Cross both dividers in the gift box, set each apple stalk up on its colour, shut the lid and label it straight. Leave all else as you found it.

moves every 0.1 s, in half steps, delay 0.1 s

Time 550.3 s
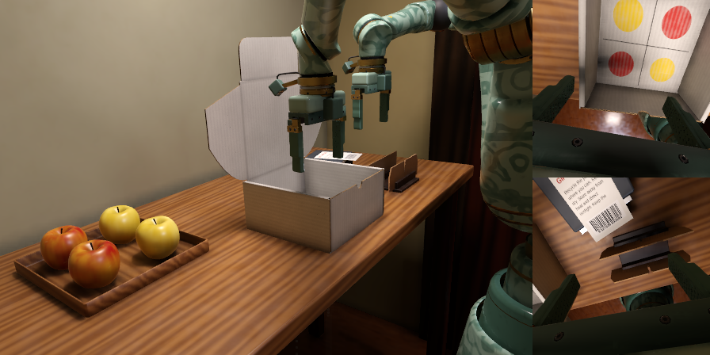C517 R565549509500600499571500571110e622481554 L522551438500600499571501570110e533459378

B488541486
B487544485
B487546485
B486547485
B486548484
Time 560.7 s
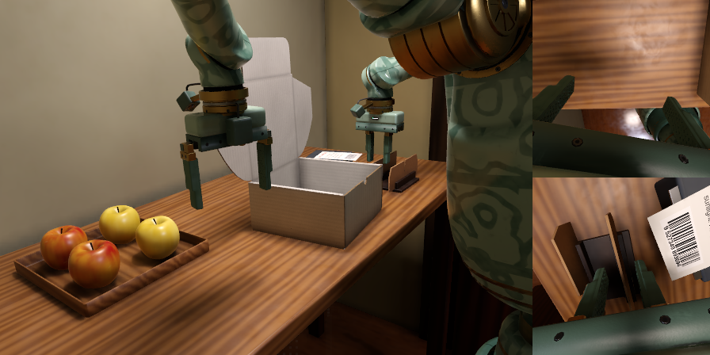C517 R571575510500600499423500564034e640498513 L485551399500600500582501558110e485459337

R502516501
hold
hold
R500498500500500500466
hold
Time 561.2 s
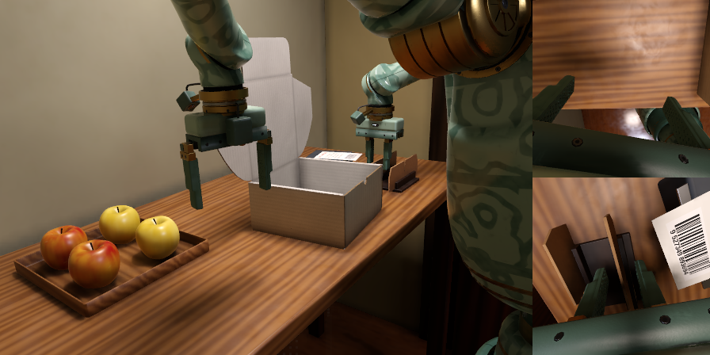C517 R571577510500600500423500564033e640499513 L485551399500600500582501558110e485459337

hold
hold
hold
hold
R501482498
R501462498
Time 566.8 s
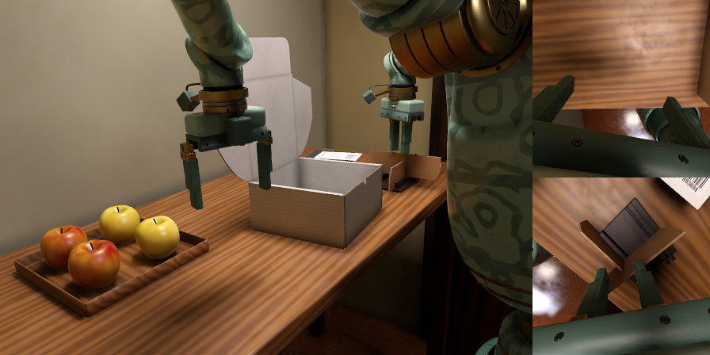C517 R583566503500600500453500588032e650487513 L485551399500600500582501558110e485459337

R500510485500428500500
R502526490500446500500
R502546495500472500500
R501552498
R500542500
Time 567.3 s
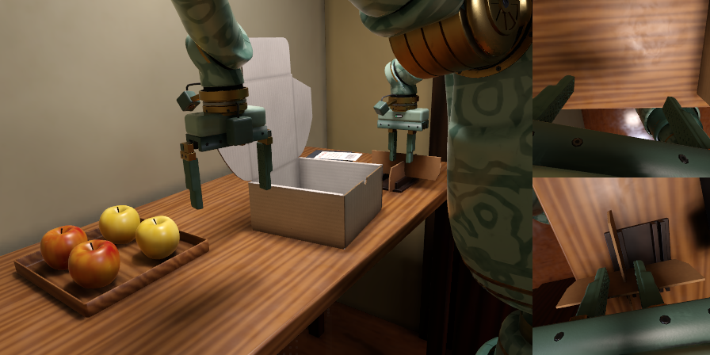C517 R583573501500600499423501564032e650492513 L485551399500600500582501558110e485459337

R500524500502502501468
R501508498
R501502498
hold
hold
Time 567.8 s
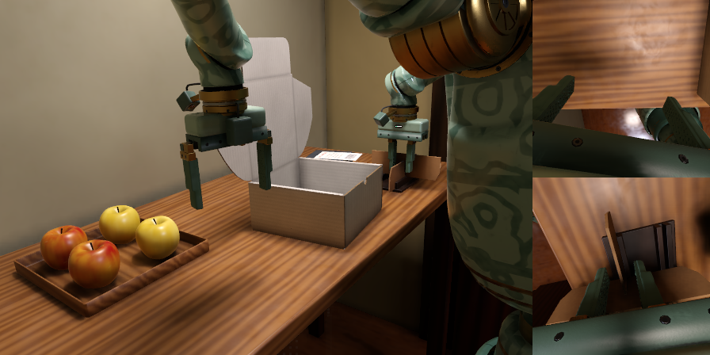C517 R583577501500600500424500564032e649496513 L485551399500600500582501558110e485459337

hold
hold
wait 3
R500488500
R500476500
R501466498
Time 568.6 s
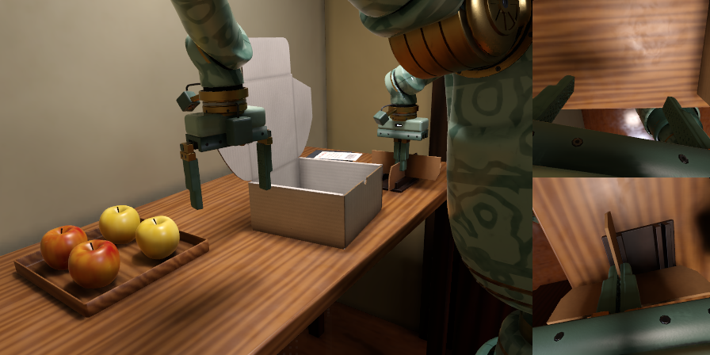C517 R583576501500600500424500565002e649495513 L485551399500600500582501558110e485459337

R501458498
R499434497
R492410494
R470404473498500499500
R445412453
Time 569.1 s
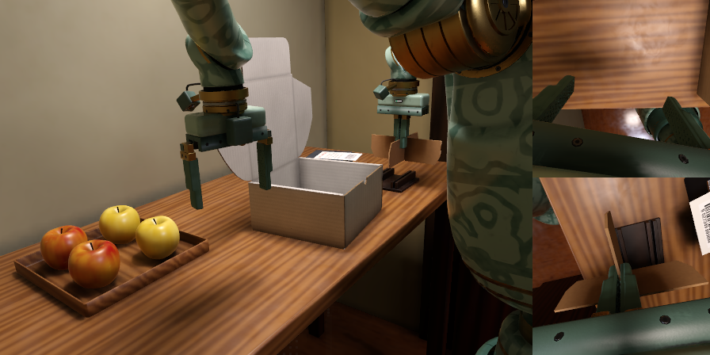C517 R580557499500600500424500565002e649484512 L485551399500600500582501558110e485459337

R423434437498498499500
R412454427500496500500e401460481
R407474420499496502500e393468473
R405488419499494502500
R405498419499492502500
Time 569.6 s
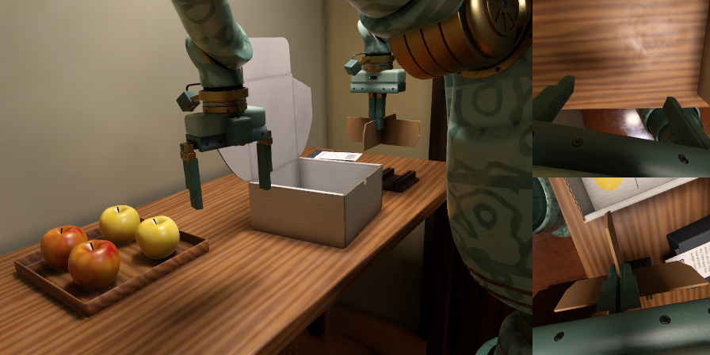C517 R561546483500600500422500563002e629475508 L485551399499600500582501558110e485459337

R405502419499492502500
R403502418499492502500
R403502418499492502500
R409502421499492502500
R416502429501494503500
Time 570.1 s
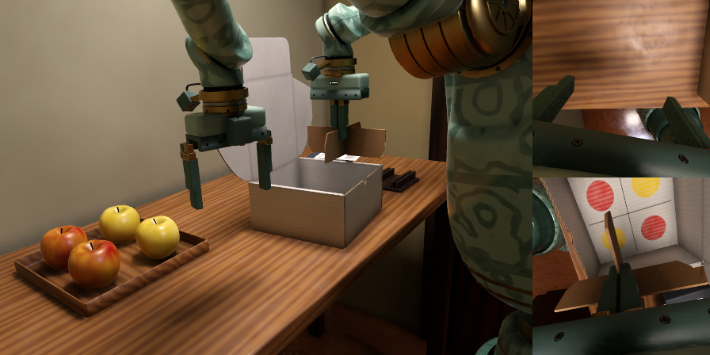C517 R533547460501600499417501556002e596476491 L485551399499600500582501558110e485459337

R436500447501496503500
R458500466501496503500
R481500485499498502500
hold
hold
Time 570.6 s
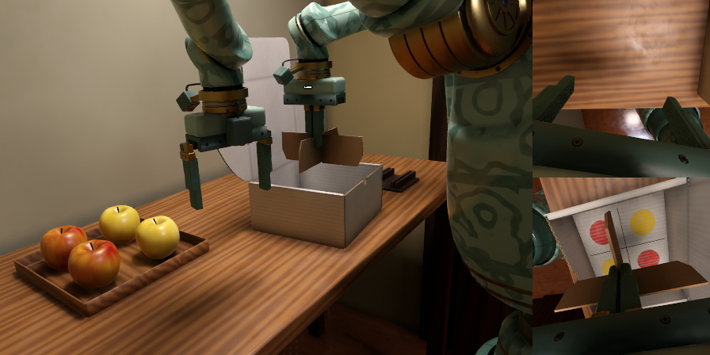C517 R523547451500600500416500554002e587478482 L485551399500600500582501558110e485459337

hold
R501512507
R499526511
R499550511
R499572506
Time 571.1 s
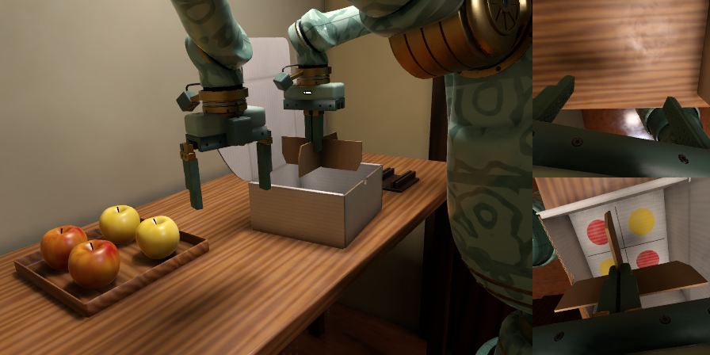C517 R523550453500600500416500554002e587480483 L485551399500600500582501558110e485459337

R499584502
R500584500
R500576500e494542495
R502564501502498501500
R500544500
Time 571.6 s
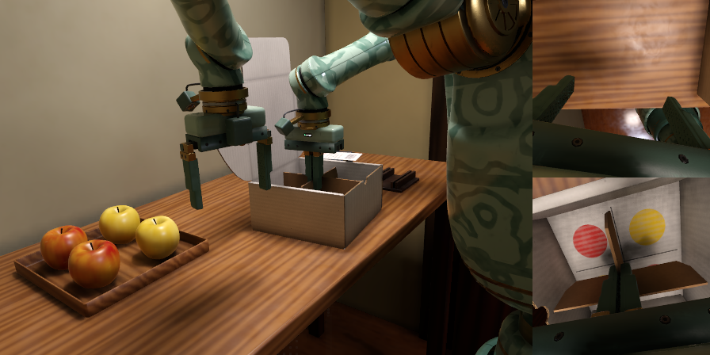C517 R523572453500600499416501554002e585493483 L485551399500600500582501558110e485459337

R500528500
R501518498
R503514499499500502523
hold
R500502500
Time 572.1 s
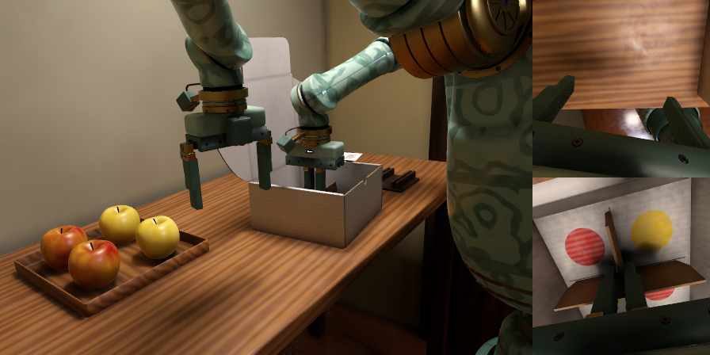C517 R523578453500600500416500554024e585498482 L485551399500600500582501558110e485459337

hold
hold
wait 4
L496498498
L488496497502498501500
L481494494504496502500
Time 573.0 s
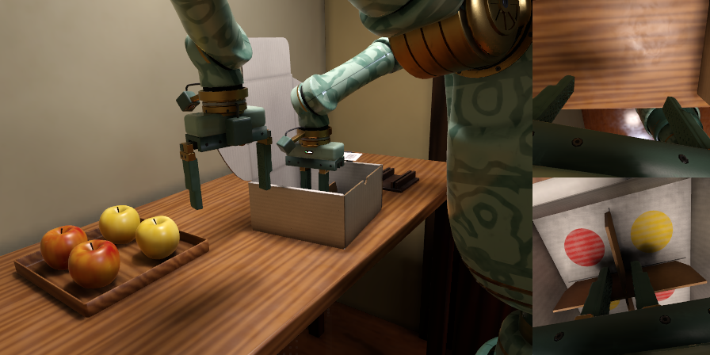C517 R523578453499600500416500553025e585499482 L485551399500600500582501558110e485459337

L473492492505494502500e505514474
L467492490505492502500e506520468
L462492487505492502500e506526463
L458492485505492502500e506528463
L456492485507492503500e506534463
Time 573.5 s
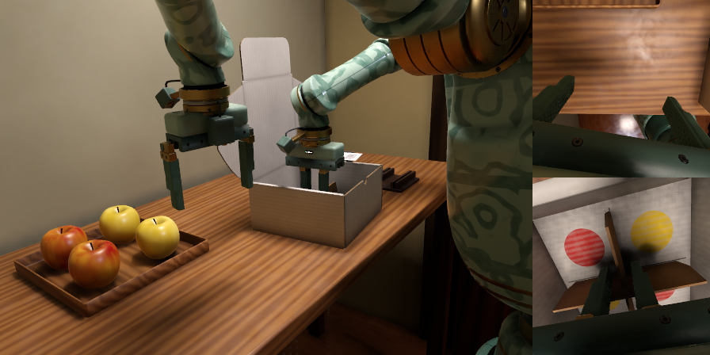C517 R523578453499600499416500553025e585499482 L477550397498600504578499562110e486463330

L458496485508492501500e506540463
L459502488509494500500e502548466
L460506491507496499500e499552473
L462508496508500497500e496556480
L466512502508502497500e493564486
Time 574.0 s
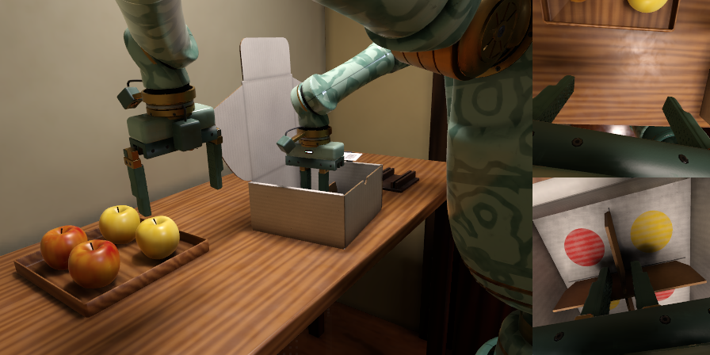C517 R523578453499600500416500553025e585498482 L466549393498599512574494567110e487474321

L469514510508504497500e490566493
L475516517506508496500e487558505
L477514527505512498500e481554518
R502500501 L480512535503516499500e477552527
L479504541502518501500e476542533
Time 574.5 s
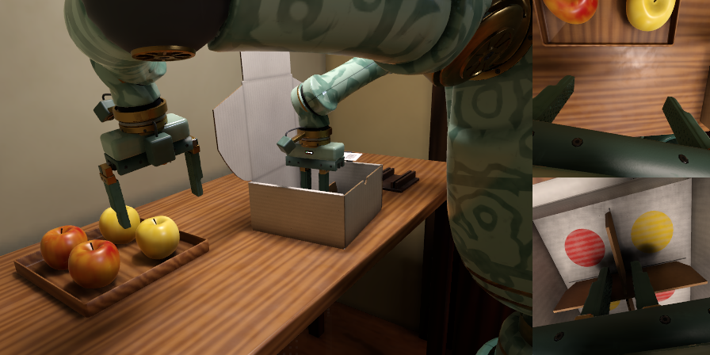C517 R523578453499600500415500553025e585499482 L457553397502598519578486561110e483493322

L481502542501520503500e475536539
L479494546500522504500e475530546
L479490546497524507500e475516550
L477482546496522509500e475494550
L475474541495520511500e480488548
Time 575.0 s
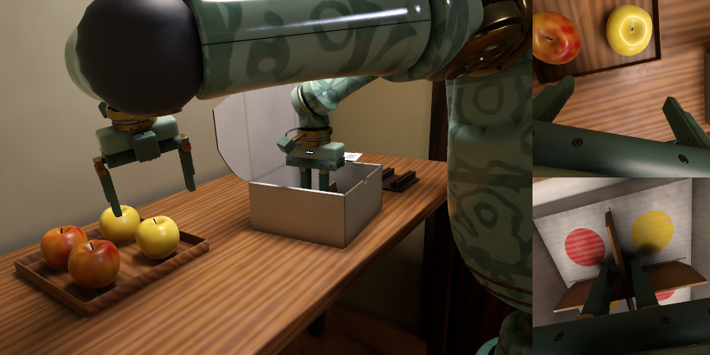C517 R523579453500600500416500554025e585499482 L452553408504598518588488546110e478499331

L474466537494520513500e482484545
L477466531492520512500e485478542
L477464527492516514500e488478541
L478464523494514513500e491478535
L479468517494512513500e493478530
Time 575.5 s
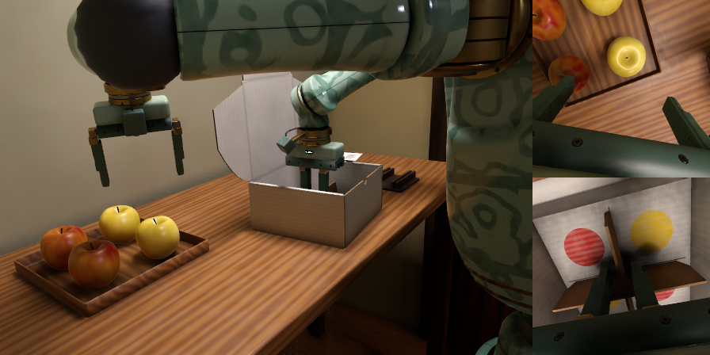C517 R523578454500600500416500554025e585498482 L446546417496599512595500530110e473494343

L481472513495508511500e495480520
L486474511496506509500e497482516
L490480507498504505500
L495486502498502504500
hold
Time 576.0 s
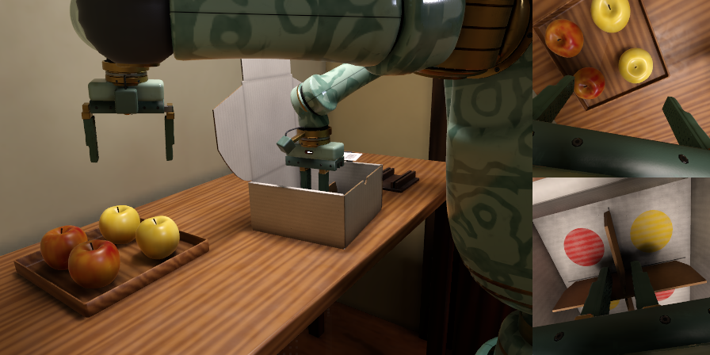C517 R523578453499600500416500554025e585498482 L441539420489599508597509522110e472489349

hold
hold
R501484498 L495508506500500500482
R501464498 L488520517
R502432501 L476538533
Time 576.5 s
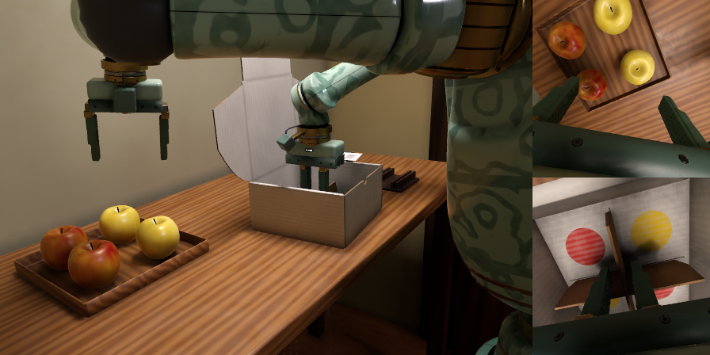C517 R523576453499600500415500553025e585498482 L440540421488599508597510522092e472490350

R505408504 L465554548
R512396521 L458566558
R525402542 L454572563
R538422570 L454568563499502502500
R550444589e563460551 L459560556
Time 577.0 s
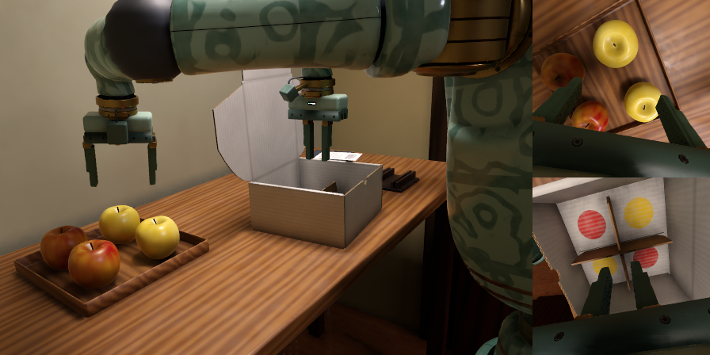C517 R526553459499600500415499553025e590484487 L430555435489599507597509522092e471494366

R556456600 L470544541
R558458603 L482528525
R557460601 L492512512
R557460601
R556460600
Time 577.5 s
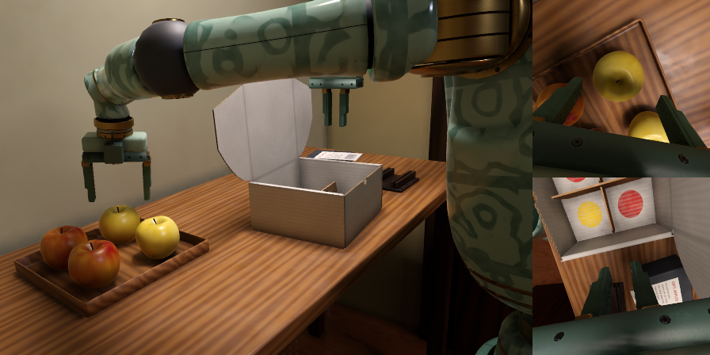C517 R540542485499600499415499553025e609477500 L424564443489599507597510521092e472500381

R556460600
R555462597
R548466588
R536474565
R524484539
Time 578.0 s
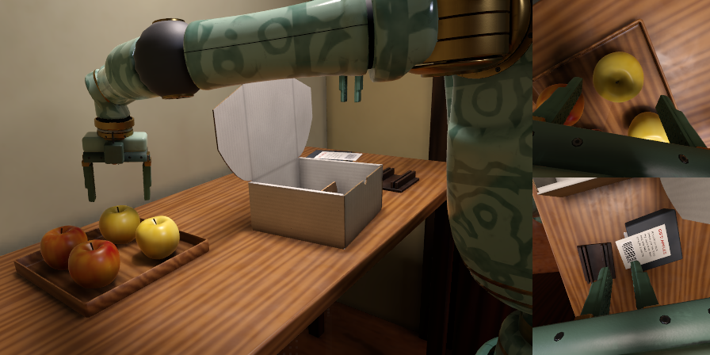C517 R553532510499600499415500553025e625475507 L424564443488599507597510521092e472500381

R511492518
R504496506
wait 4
L501498498
R501498498
hold
hold
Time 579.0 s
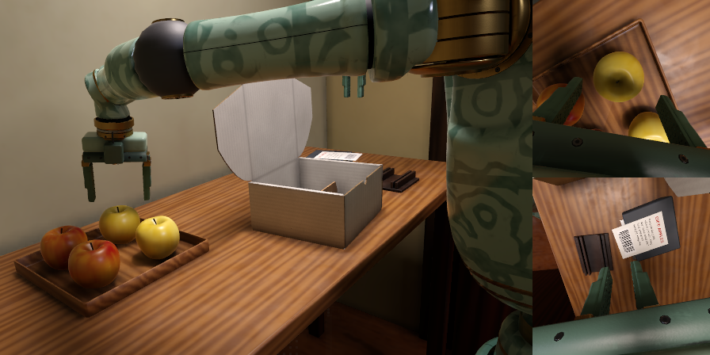C517 R556531514499600499415500553025e628475508 L424564443488599507597510521092e472500381

hold
L496514498
L495532498
L494554499e507522519
L492566503e511528525
L495558502e511528525
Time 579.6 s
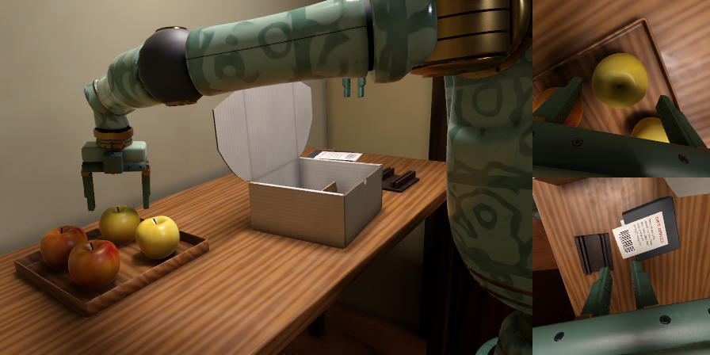C517 R555531513499600499415500553025e628475508 L423570443489599507597510521092e473503383

L497540501
L497516501
hold
L500498500
L502500501500500500497
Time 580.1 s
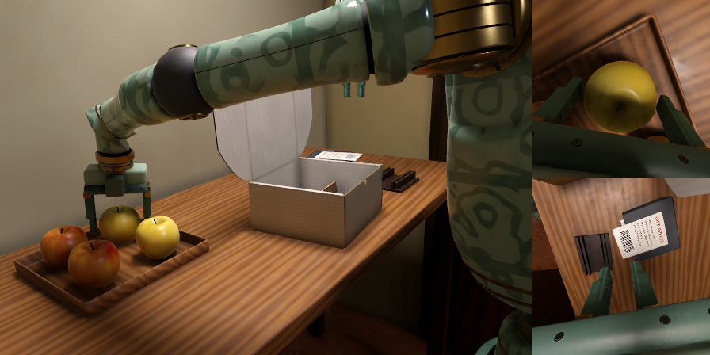C517 R556531513499600499415500553025e628475508 L422580443488599507597510522092e475508387

hold
L501498498500500500497
hold
L500498500500500500497
hold
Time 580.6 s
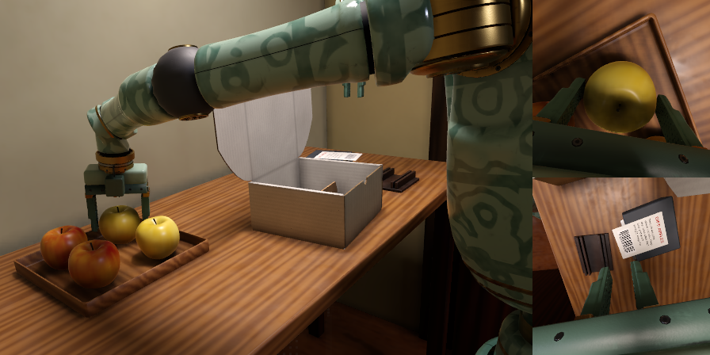C517 R556531513499600499415500553025e628475508 L422580443488599507597510522086e475508387

L502498501500500500497
L501498498
L501498498502500501497
hold
L501500498500500500497
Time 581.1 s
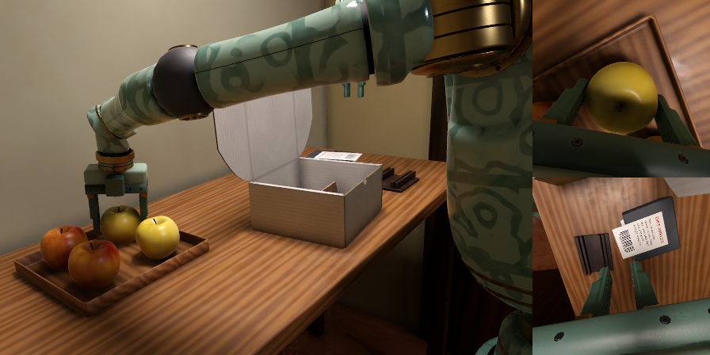C517 R556531513499600499415500553025e628475508 L422580443488599507597510522079e475508387

hold
L501500498500500500497
hold
hold
L501500498500500500497
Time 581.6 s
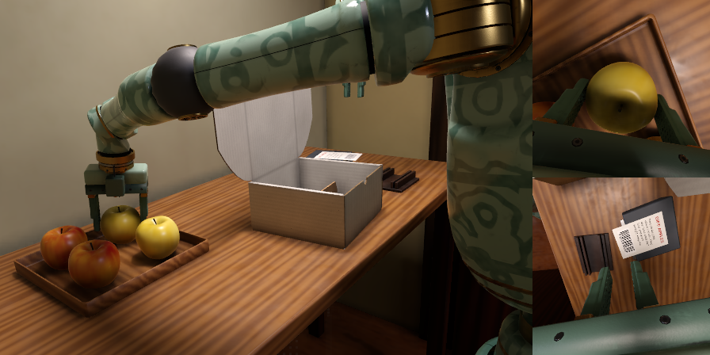C517 R556531514499600499415500553025e628475508 L422580443488599508597510522078e475508387

hold
L501496498
L500484500
L500464500
L502432501
L505406498
L518392489
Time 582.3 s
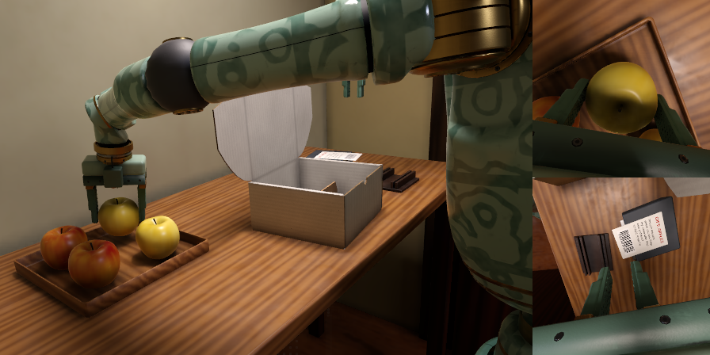C517 R555531514499600499415500553025e628475508 L422570443488599507597510521078e473502383

L536400475
L563430454e485456412
L585464438
L598484430
L600488429
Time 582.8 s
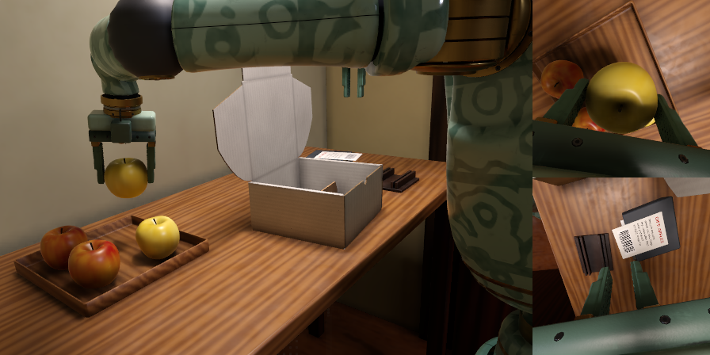C517 R555531513499600499415500553025e628475508 L436553433487599508597511521078e471493359

L600488429
L600490429
L601490432
L603490437
L609490458
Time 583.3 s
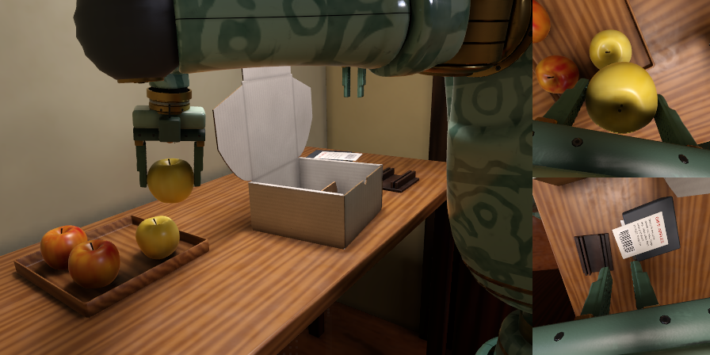C517 R555531513499600499415500553025e628475508 L459551417487599508597511521078e474493341

L615492484
L610494524499500497500
L601496557e473482582
L587498584e472478619
L576498594e481474630
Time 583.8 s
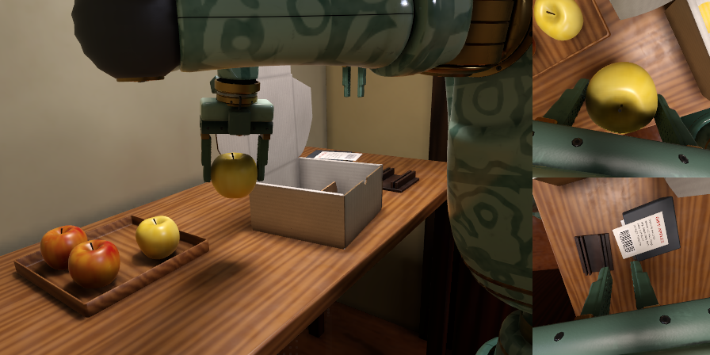C517 R556531513499600500415500553025e628475508 L486549417487599507597511522078e473492344

L571498600
L568498601
L565500598
L560498591
L546498567
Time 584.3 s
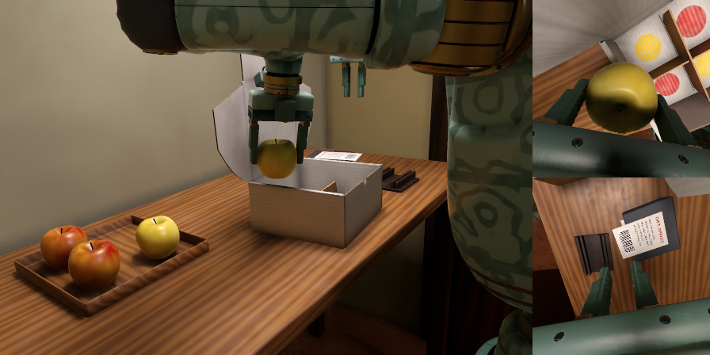C517 R556531513499600500415500553025e628474508 L504549442488599506597511522078e472487378

L531498543
L515498520
hold
hold
hold
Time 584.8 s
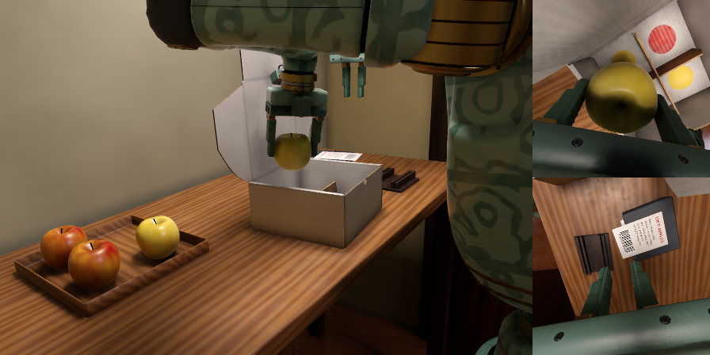C517 R555531513499600499415500553025e628474508 L510550452488599507597510522078e476486390

L495514502
L487534505
L481560507
L483578508
L490588502
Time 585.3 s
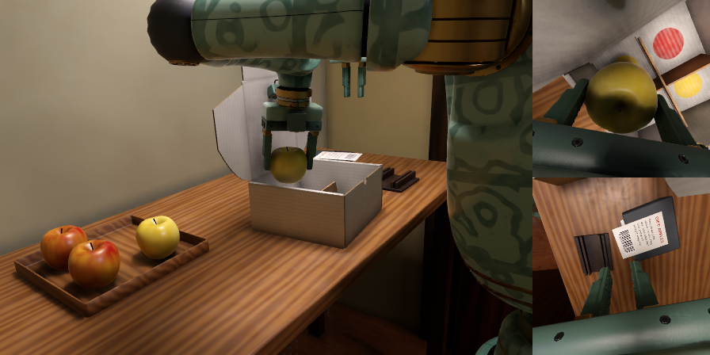C517 R555531514499600499415500553025e628474508 L507559454488599507597510522078e475491390

L498588499
L501572498
L503550499
L501532498
L501522498
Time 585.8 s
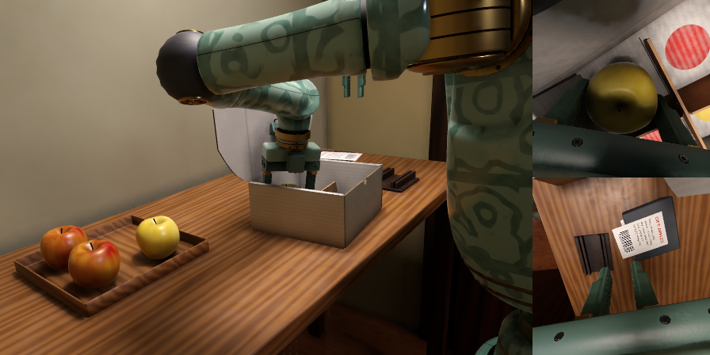C517 R555531514499600499415500553025e628474508 L507578454488599507597510522078e476503392

L501512498
L502504501500500500506
hold
hold
L501500498
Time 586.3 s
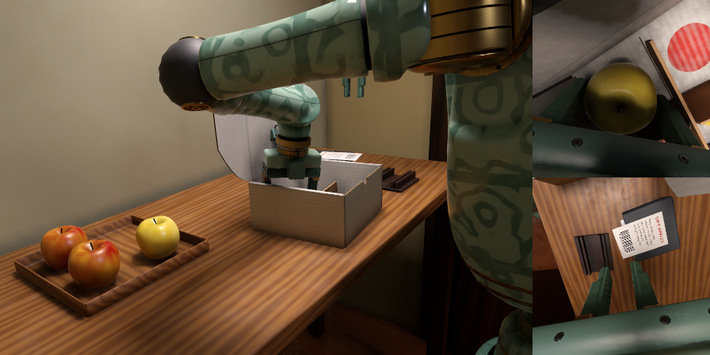C517 R556531514499600499415500553025e628474508 L507580454488599507597510522084e476505392

hold
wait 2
L500484500
L500464500
L501432498
L505406494
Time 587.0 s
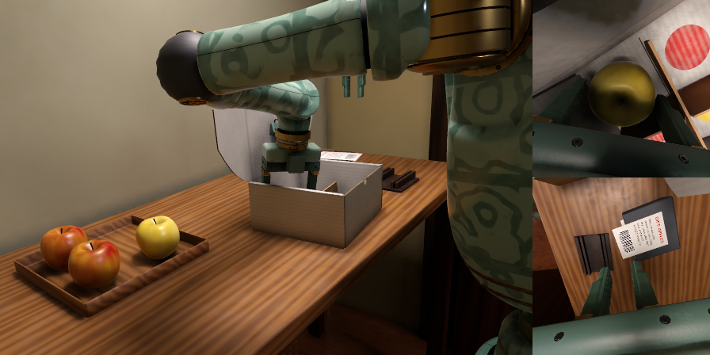C517 R555531514499600499415500553025e628475508 L507573454488599507597510522084e476501391

L506394481
L502400461499500497508
L479434431496500494500
L454470409494500493500
L440492396494500493500
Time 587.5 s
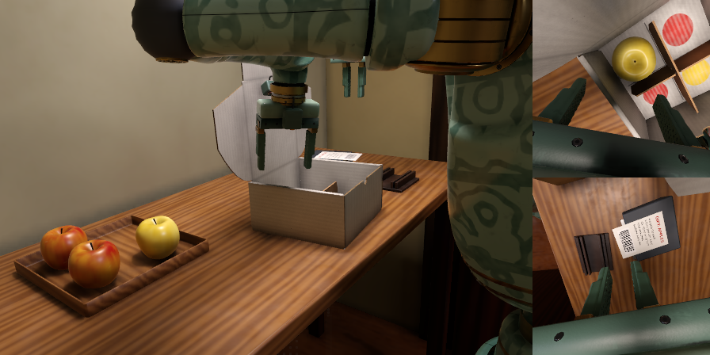C517 R556531514499600499415500553025e628474508 L505554443491599506597508521084e473490382

L435498396494500493500
L432500399493500492500
L427504401493500492500
L415506411494500493500
L406510422495500496500
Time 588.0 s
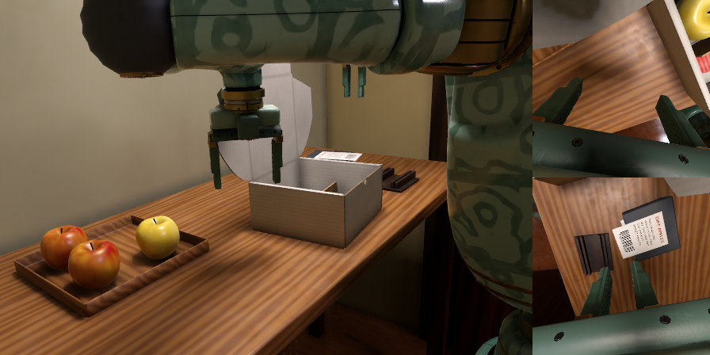C517 R556531514499600499415500553025e628475508 L487554418498600502598502521092e472492350

L396514439495498498500
L388516456496498498500
L383518471
L379520480
L380520489
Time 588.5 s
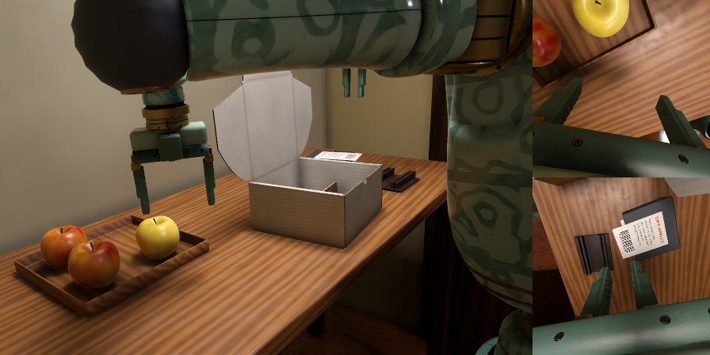C517 R556531513499600499415500553025e628475508 L459557405501600500598499521092e476495336

L379522491
L385522492
L394520491
L420514492e486500544
L449508496e493498530
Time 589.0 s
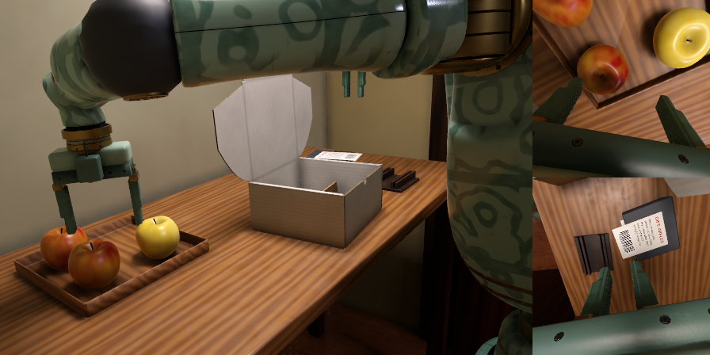C517 R555531513499600500415500553025e628475508 L429563403502600500598498521092e472497347

L474502499
hold
L499500497499500502500
hold
L500502500
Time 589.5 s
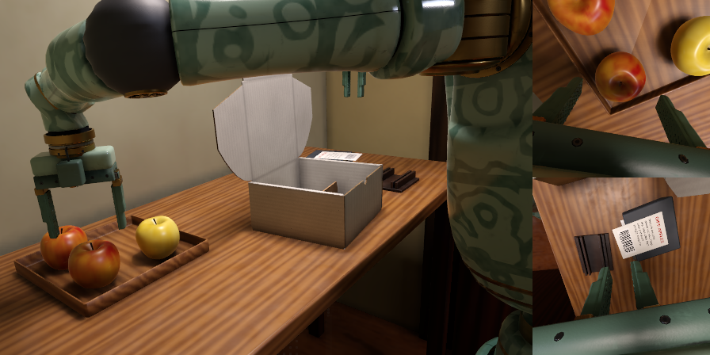C517 R556531513499600499415500553025e628475508 L426564403500600500598500521092e472497349

L502514496
L501530494
L501552494
L502564496
L503558499
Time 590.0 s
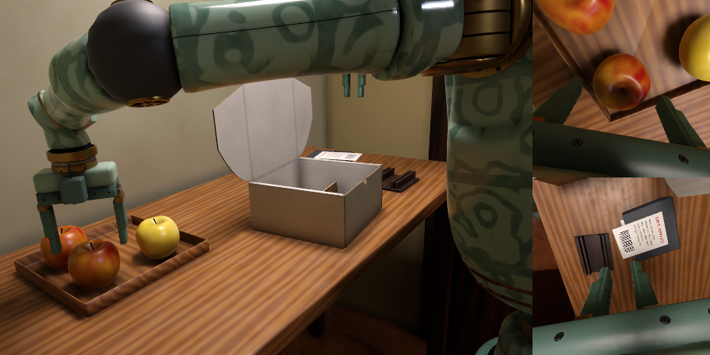C517 R555531513499600499415500553025e628475508 L426574402500600500598500522092e472500350

L501538498
L501518498
hold
hold
L500498500500502500497
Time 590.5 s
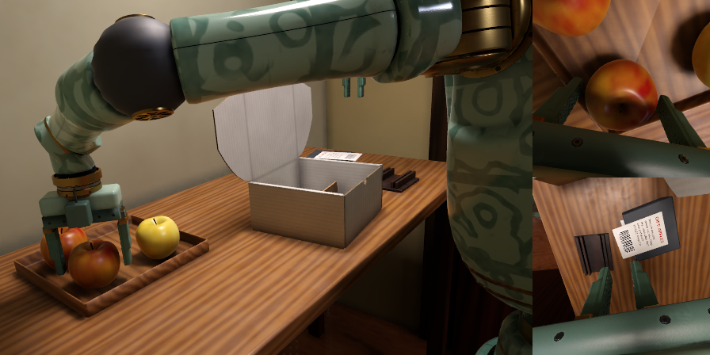C517 R556531513499600499415500553025e628475508 L426579402500600500598500522092e472502351

hold
L502498501500500500497
hold
L501498498500500500497
hold
